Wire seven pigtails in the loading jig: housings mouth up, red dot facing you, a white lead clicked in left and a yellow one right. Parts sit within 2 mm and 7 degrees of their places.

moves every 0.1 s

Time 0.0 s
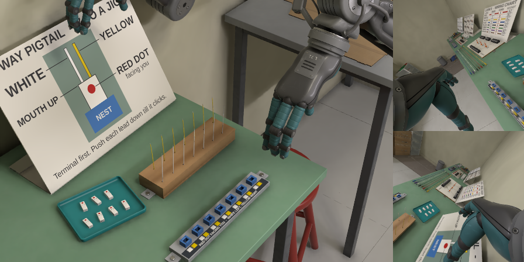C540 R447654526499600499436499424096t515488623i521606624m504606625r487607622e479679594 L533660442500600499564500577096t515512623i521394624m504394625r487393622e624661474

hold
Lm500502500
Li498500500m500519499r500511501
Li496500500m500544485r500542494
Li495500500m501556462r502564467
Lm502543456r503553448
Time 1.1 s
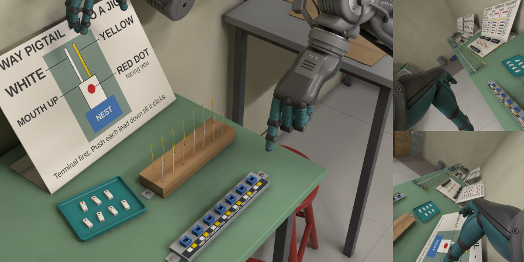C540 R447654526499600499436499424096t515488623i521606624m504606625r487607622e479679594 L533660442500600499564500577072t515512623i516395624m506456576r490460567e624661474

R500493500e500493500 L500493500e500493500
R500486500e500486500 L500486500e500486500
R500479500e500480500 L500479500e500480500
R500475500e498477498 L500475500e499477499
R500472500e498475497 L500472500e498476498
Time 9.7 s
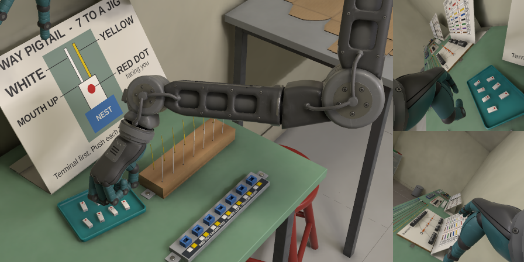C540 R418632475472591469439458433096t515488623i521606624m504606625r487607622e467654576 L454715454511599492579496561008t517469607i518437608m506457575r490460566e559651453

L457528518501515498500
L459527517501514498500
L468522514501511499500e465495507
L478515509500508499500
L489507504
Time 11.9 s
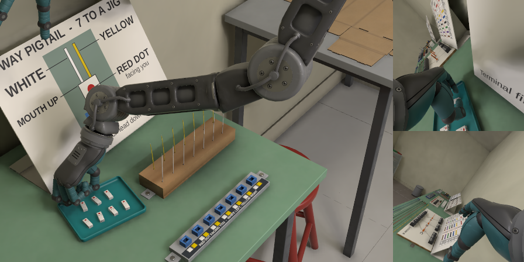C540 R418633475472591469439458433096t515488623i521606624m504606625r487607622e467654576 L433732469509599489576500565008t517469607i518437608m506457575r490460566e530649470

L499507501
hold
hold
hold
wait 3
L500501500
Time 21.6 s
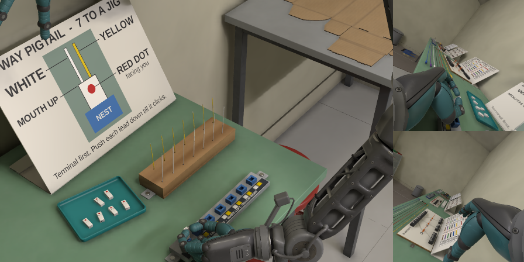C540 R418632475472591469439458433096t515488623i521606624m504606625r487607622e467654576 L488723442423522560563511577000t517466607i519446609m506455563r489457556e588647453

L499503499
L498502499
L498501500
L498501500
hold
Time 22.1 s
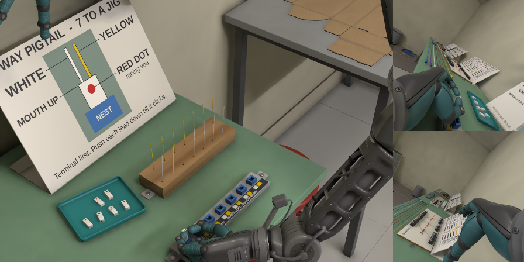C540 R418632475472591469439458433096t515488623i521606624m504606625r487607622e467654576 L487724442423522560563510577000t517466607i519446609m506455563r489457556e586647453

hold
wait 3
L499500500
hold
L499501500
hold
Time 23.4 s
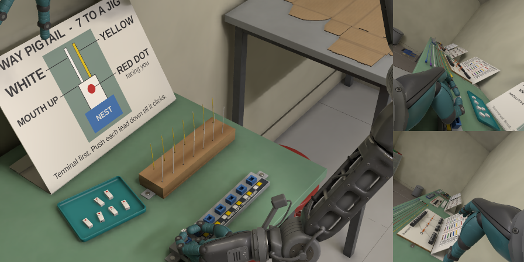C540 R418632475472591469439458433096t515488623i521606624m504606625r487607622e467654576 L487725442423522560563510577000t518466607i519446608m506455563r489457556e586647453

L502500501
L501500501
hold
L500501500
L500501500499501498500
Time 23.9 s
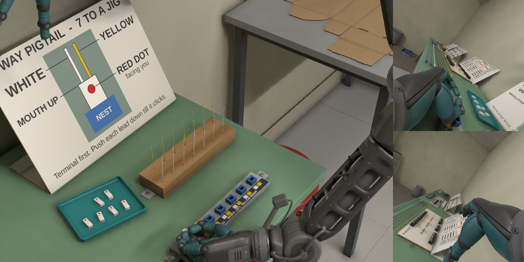C540 R418632475472591469439458433096t515488623i521606624m504606625r487607622e467654576 L487725442423522560563510577000t518466607i519446608m506455563r489457556e586647453

L500501500498501497500
L501501499498500497500
hold
hold
L500500499
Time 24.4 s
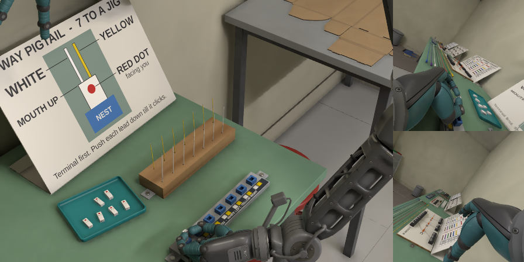C540 R418632475472591469439458433096t515488623i521606624m504606625r487607622e467654576 L487725442424526560564510576000t517466607i519446608m506455563r489457556e587647453

hold
hold
hold
Lt500497499i501503498
Lt500501500i500501500
L500501500t500502500i500498500
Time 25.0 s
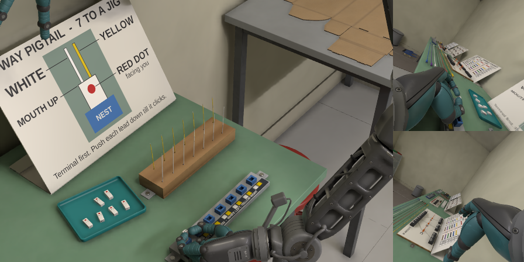C540 R418632475472591469439458433096t515488623i521606624m504606625r487607622e467654576 L487725442424526560564510576000t517466607i519446608m506455563r489457556e587647452

Lt500505501i499495500
Lt500504500i499494500m500500501
Lt500499500i499495500m500501505r500502505
Lm500502507r501503506
Lm500502508r501502508
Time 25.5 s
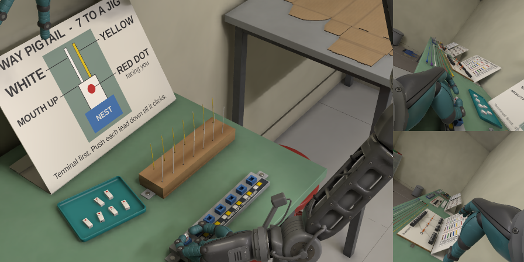C540 R418632475472591469439458433096t515488623i521606624m504606625r487607622e467654576 L487725442424526560564510576005t517468607i518439608m506456567r490459559e587647453

Li500500499m500500506
Lm500500502r500500502
Lm500499501r500500502
hold
Lm500500501
L500498500t500503500i500498500r500499501
L500490500498501499500m500500501r500499501
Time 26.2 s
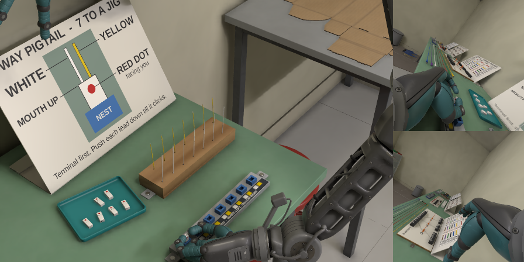C540 R418632475472591469439458433096t515488623i521606624m504606625r487607622e467654576 L487725442424526560564510576004t517467607i518439608m507457573r490460565e587647452

L499481500494503497500m500500501
L494475503488506492500
L486475508483507487500r500501500
L475482514480506484500
L468492520479504483500
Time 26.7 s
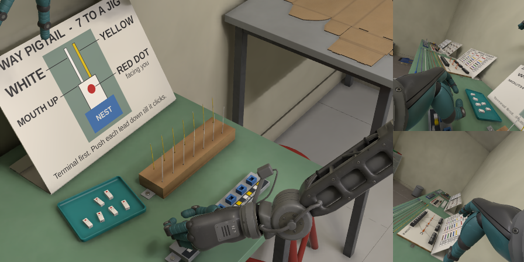C540 R418632475472591469439458433096t515488623i521606624m504606625r487607622e467654576 L482716444436551557572515568007t517469607i518437608m507457574r490460566e597639446

L462498524480501482500
L461500525480498481500
L461501525480496481500e475521521
L460502525481494480500e466524526
L460503524482492479500e457525530
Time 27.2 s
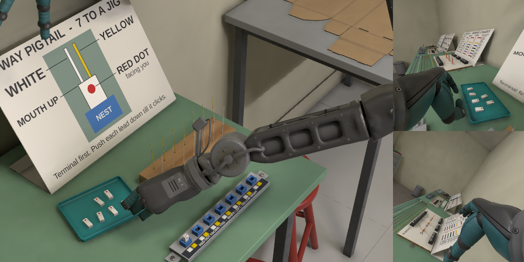C540 R418632475472591469439458433096t515488623i521606624m504606625r487607622e467654576 L464717456456584531575515565007t517469607i518437608m507457574r490460566e587647454

L462504524484491478500e450524533
L467508521485491478500e444519533
L471512518486491477500e440513532
L476516515487491476500e438507529
L480516512488492476500
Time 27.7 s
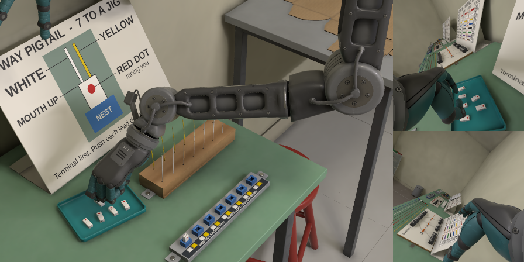C540 R418632475472591469439458433096t515488623i521606624m504606625r487607622e468654576 L449723465489599502568506573007t517469607i518437608m507457574r490460566e560656471

L486514509490494480500
L490510505493497486500
L496506503496498492500
hold
hold
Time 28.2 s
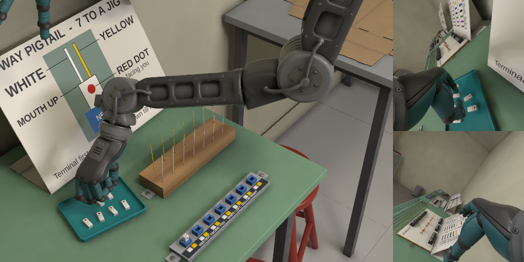C540 R418632475472591469439458433096t515488623i521606624m504606625r487607622e467654576 L445727468511599491563500577007t517469607i518437608m507457574r490460566e543654477

hold
hold
hold
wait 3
L501500495501506500500
L501500489501513500500
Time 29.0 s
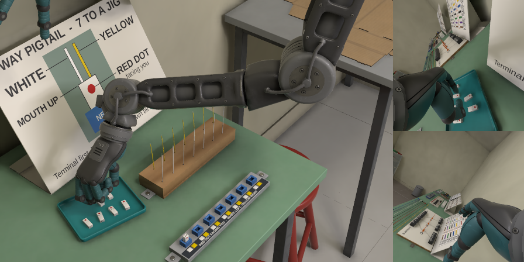C540 R418632476472591469439458433096t515488623i521606624m504606625r487607622e467654576 L445727466511599491567499574007t517469607i518437608m507457574r490460566e544654476

L502500482501519499500
L502500480501522499500
L502499479501524499500
L502500479501523499500
L502500483501519499500
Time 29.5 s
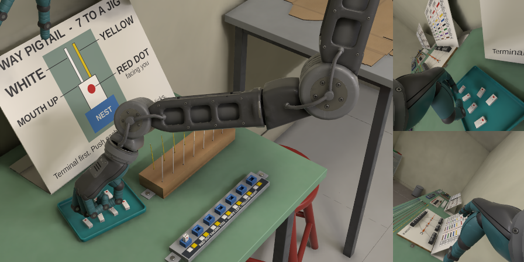C540 R418633475472591469439458433096t515488623i521606624m504606625r487607622e467654576 L446727456509599488590497543007t517469607i518437608m507457574r490460566e550653463

L501500488501513500500
L501500495501507500500
L500500498
hold
hold
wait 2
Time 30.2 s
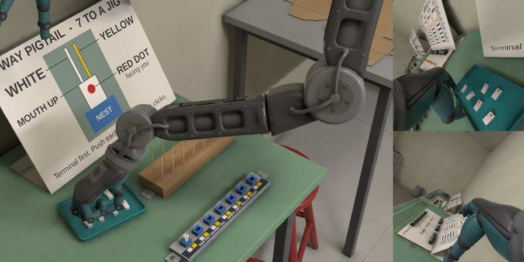C540 R418632475472591469439458433096t515488623i521606624m504606625r487607622e467654576 L446727454508599489593496535007t517469607i518437608m507457574r490460566e552652458

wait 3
L497504507
L494509514500501500500e491500506
L492511518
L493510514499501500500
L496510509
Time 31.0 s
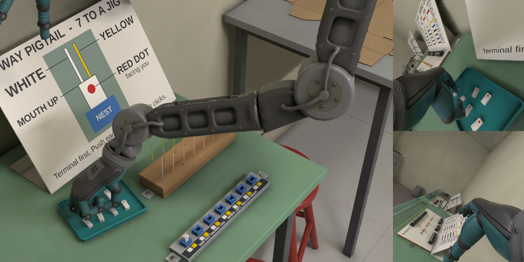C540 R418632475472591469439458433096t515488623i521606624m504606625r487607622e468654576 L444731460508599488594496534007t517469607i518437608m507457574r490460566e548652461

L499509504
L500506500
hold
hold
hold
Lt500495500i500505500
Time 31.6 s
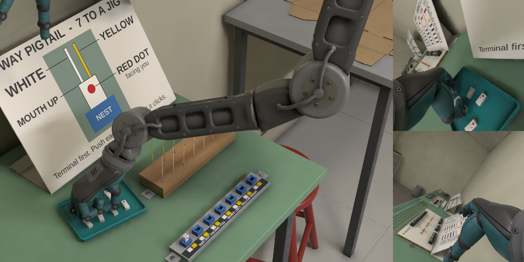C540 R418632475472591469439458433096t515488623i521606624m504606625r487607622e468654576 L443733461508599488594496534007t517469607i518437608m507457574r490460566e547652462

hold
hold
Lt500498500i501505500
Li501505500
Lt500503500i501505500
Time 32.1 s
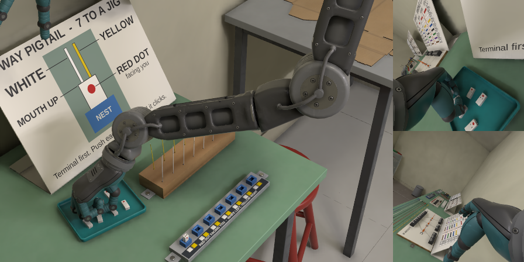C540 R418632475472591469439458433096t515488623i521606624m504606625r487607622e468654576 L443733461508599488594496534000t517465607i519444608m507457574r490460566e547652462

Lt500501499i500501499
Lt500497498i500502498m500500499r500500499
Lt501494497i501503497m500500497r500500497
Li501505497
Lt501493497i501506497m500500497r500500497
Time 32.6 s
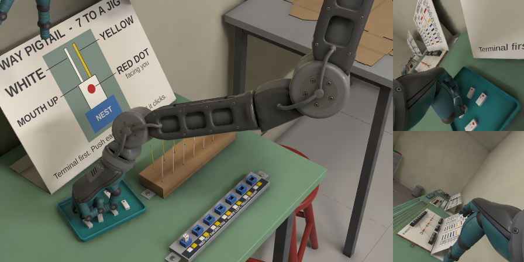C540 R418632475472591469439458433096t515488623i521606624m504606625r487607622e468654576 L443733461508599488594496534000t518465606i519445607m507456571r490460564e547652462

Lm500500497r500500497
Lm500500497
Lm500500497r500500497
hold
Lm500500497r500499497
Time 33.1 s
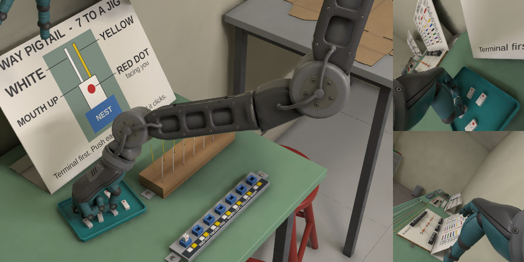C540 R418632475472591469439458433096t515488623i521606624m504606625r487607622e468654576 L443733461508599488594496534000t517465607i519445608m507456567r490460559e547652462

L500495500501500501500
L501490500502500504500
L502484499506498510500m500499498r500499498
L504481498510497516500
L505478497513496520500
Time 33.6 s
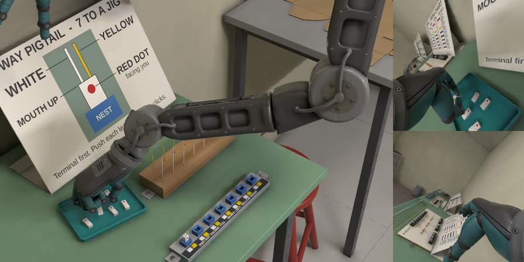C540 R418632475472591469439458433096t515488623i521606624m504606625r487607622e468654576 L444726461493600498593508537000t517466607i519445608m507455564r490458556e554653460

L507477496515495522500m500499499r499499499
L514478495516495522500
L523481493517495522500
L532488491519495520500
L537495490521495519500
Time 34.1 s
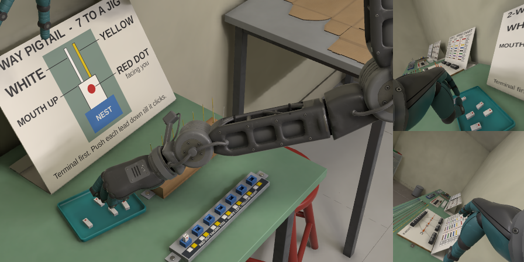C540 R418633475472591469439458433096t515488623i521606624m504606625r487607622e468654576 L453717459458587525583526550001t517466607i519445608m507455563r489457556e576652458

L539499490523495517500
L540501490523494516500
L539501490523495516500
L539502491524495515500
L538502490524496515500e516489490
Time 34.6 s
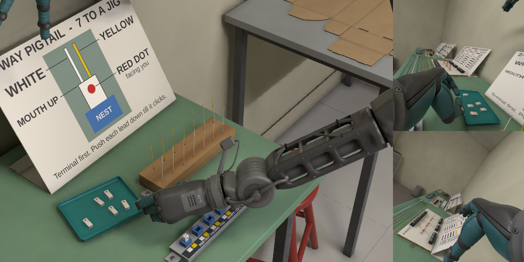C540 R418632475472591469439458433096t515488623i521606624m504606625r487607622e468654576 L471716454435557550571522567001t517466607i519446608m507455563r489457556e592645454

L538502490524496514500
L536503492523496514500
L534505493522497513500
L530509494515498509500
L524512495507499504500
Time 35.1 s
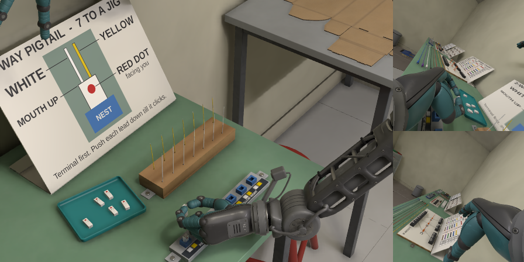C540 R418632475472591469439458433096t515488623i521606624m504606625r487607622e468654576 L488717450424524560564511576001t517466607i519446608m507455563r489457556e595643451

L519515496502500501500
L515517498
L508512499
hold
hold
hold
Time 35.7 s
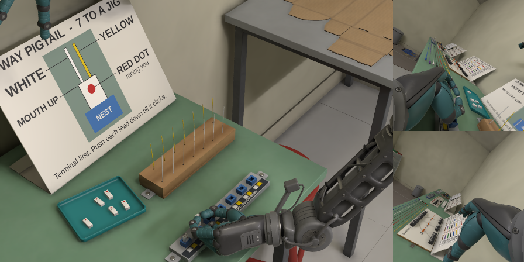C540 R418632475472591469439458433096t515488623i521606624m504606625r487607622e468654576 L493722450424523561564510576001t517466607i519446608m507455563r489457556e594644452

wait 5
L501501499
L501502498
L501503497
hold
L499502499
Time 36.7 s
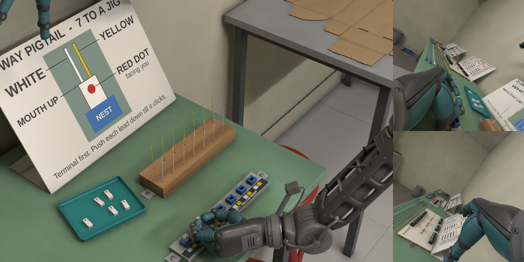C540 R418632475472591469439458433096t515488623i521606624m504606625r487607622e468654576 L493723449424523561564510576001t517466607i519446608m507455563r489457556e593644452

L498502500
L497502500
L497501500
hold
hold
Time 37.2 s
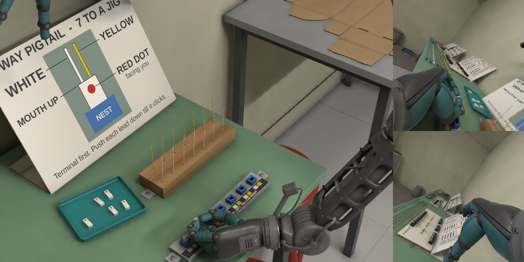C540 R418632475472591469439458433096t515488623i521606624m504606625r487607622e468654576 L492724449424523561564510576001t517466607i519446608m507455563r489457556e592645452

L500501500
hold
L500500500
hold
hold
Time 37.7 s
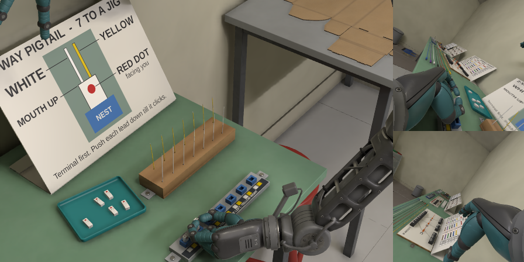C540 R418632475472591469439458433096t515488623i521606624m504606625r487607622e468654576 L492724449424523561564510576001t518466607i519446608m507455563r489457556e591645452

L499500500
L499501500
hold
hold
hold
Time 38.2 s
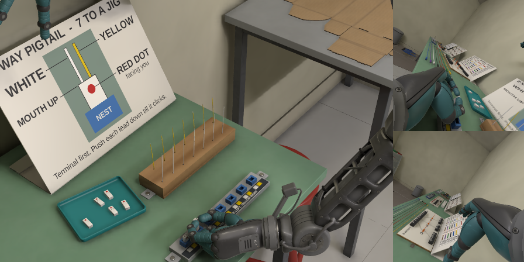C540 R418632475472591469439458433096t515488623i521606624m504606625r487607622e468654576 L492724449424523561564510576001t518466607i519446608m507455563r489457556e591645452

Lt500493496
hold
hold
hold
L501500501
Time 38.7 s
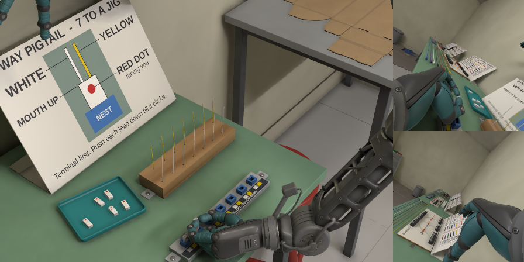C540 R418632475472591469439458433096t515488623i521606624m504606625r487607622e468654576 L492724449424523561564510576000t517466607i519446607m507455563r489457556e591645452

hold
L501501501
hold
L500501500
L500501500499500499500
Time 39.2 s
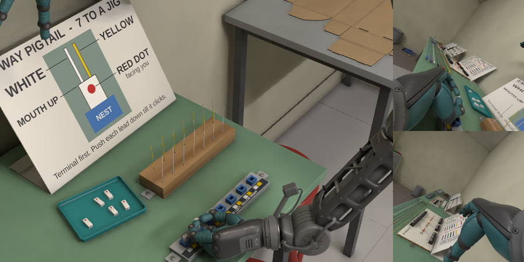C540 R418632475472591469439458433096t515488623i521606624m504606625r487607622e468654576 L493725449424523561564510576001t517466607i519446607m507455563r489457556e591645453

L500501500498500498500
L500501499498500498500
L501501498
hold
hold
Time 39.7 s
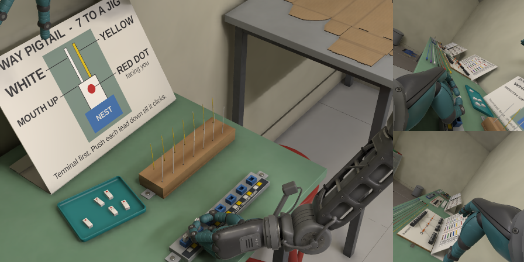C540 R418633475472591469439458433096t515488623i521606624m504606625r487607622e468654576 L493725449424526560564510576001t518466607i519446607m507455563r489457556e592645452

hold
hold
hold
L500498500
L500495500501500501500
L501494501502500502500
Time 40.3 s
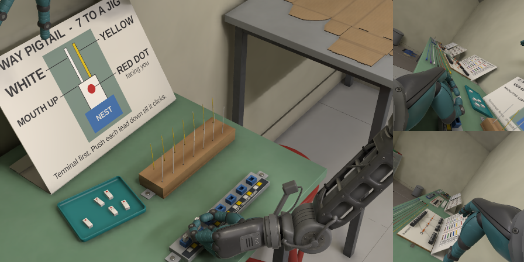C540 R418633475472591469439458433096t515488623i521606624m504606625r487607622e468654576 L493724449424525560564510576001t517466607i519446608m507455563r489457556e593644452

L501494503502500502500
L501496503
hold
Lt500492495i501505498
hold
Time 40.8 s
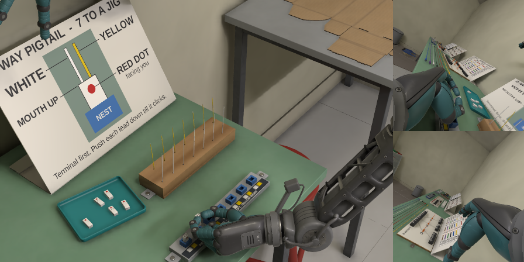C540 R418632475472591469439458433096t515488623i521606624m504606625r487607622e468654576 L493722449424523561564510576000t517465607i519445608m507455563r489457556e594644452

hold
hold
hold
hold
hold
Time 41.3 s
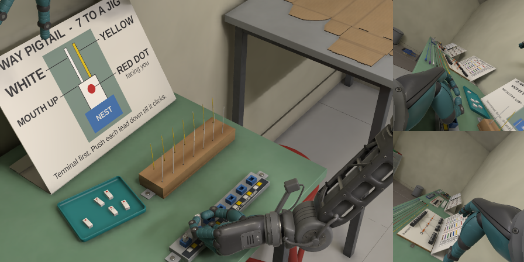C540 R418632475472591469439458433096t515488623i521606624m504606625r487607622e468654576 L493722449424523561564510576000t517465606i519445609m507455563r489457556e594644452

L500502500
L500504499t500494497i501507495
L499504499
L499503499
L499503499
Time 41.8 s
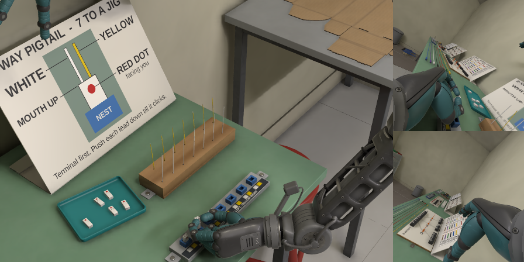C540 R418632475472591469439458433096t515488623i521606624m504606625r487607622e468654576 L493724449424523561564510576000t517465606i519445609m507455563r489457556e592645452

L498503500
L497502500
L497501500
hold
hold
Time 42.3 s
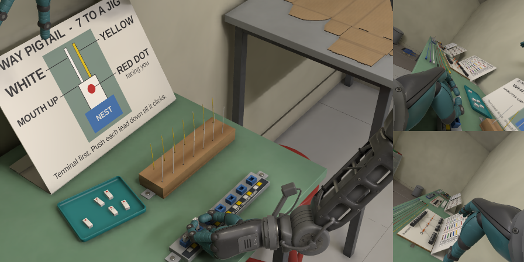C540 R418632475472591469439458433096t515488623i521606624m504606625r487607622e468654576 L492725449424523561564510576000t517465606i519445608m507455563r489457556e591645453

hold
hold
hold
L500500500
L501500501
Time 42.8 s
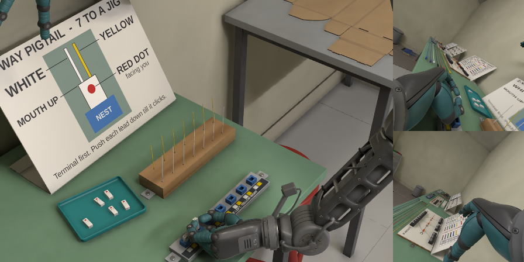C540 R418633475472591469439458433096t515488623i521606624m504606625r487607622e468654576 L492725449424523561564510576000t517465606i519445608m507455563r489457556e591645453

L501501501
L501501501
hold
L500501500t501494498
L500501500499500499500
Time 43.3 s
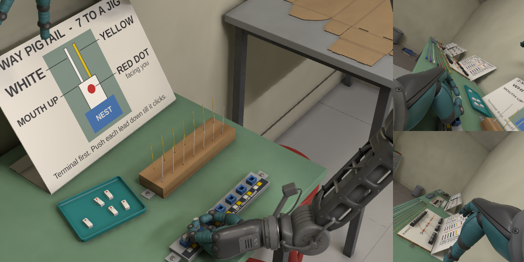C540 R418632475472591469439458433096t515488623i521606624m504606625r487607622e468654576 L492725449424523561564510576000t516465606i519445608m507455563r489457556e591645453

L500501500498500498500
L500501500498500498500
L501501499
hold
hold
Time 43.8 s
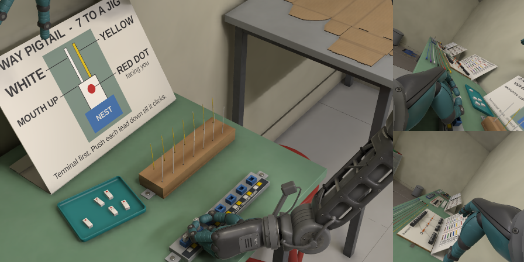C540 R418632475472591469439458433096t515488623i521606624m504606625r487607622e468654576 L492725449424526560564510576000t517466607i519446608m507455563r489457556e592645453

hold
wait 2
Lt501497498i501503498
Lt499500500i500501500
Lt500502500i500498500
Lt500504501i499496500
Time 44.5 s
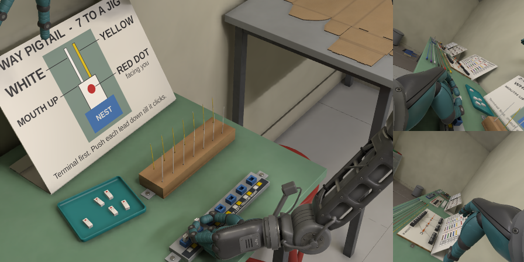C540 R418633475472591469439458433096t515488623i521606624m504606625r487607622e468654576 L493726449424526560564510576002t517467607i519445608m507455563r489457556e592645453

Lt500504500
Lt500501500
hold
hold
Lt500499500
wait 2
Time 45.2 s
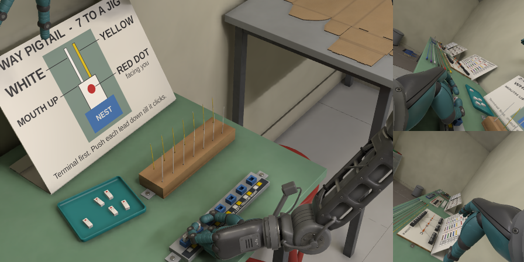C540 R418632475472591469439458433096t515488623i521606624m504606625r487607622e468654576 L493726449424526560564510576005t517468607i518442608m507455563r489457556e592645453

L499490500498501498500t500502500i499495500m500501504r500501504
L498480500495503496500m500502507r501501505
L493474499489507492500t501502499m500502507r501502509
L484475500483510489500i500499500m500501507
L472482501479509486500t501500500r500501505
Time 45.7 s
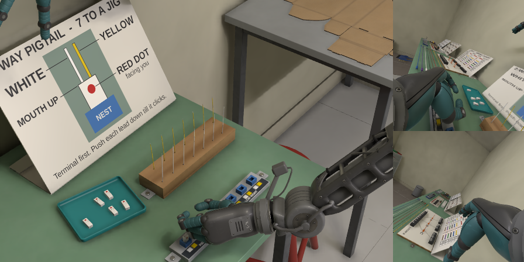C540 R418632475472591469439458433096t515488623i521606624m504606625r487607622e468654576 L489716449435546561573515567008t517470606i518437608m507457572r490460564e599638446

L463492503478506484500
L458498504478503484500m499499502
L456500504477501484500
L456501504477498483500
L456501504478495483500
